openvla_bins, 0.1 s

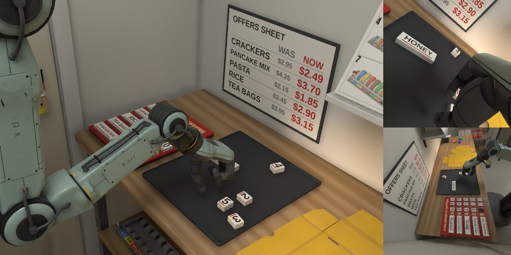R 50 144 1120, 2 87 49, 86 -27 43, 18, tips 19 30 149, 20 82 150, 8 52 89, -13 48 80. Camera 775, 2 -85 -53

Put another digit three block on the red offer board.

136 136 117 130 128 130 39 128 128 128 128 128 128 128 128 128 128 128 128
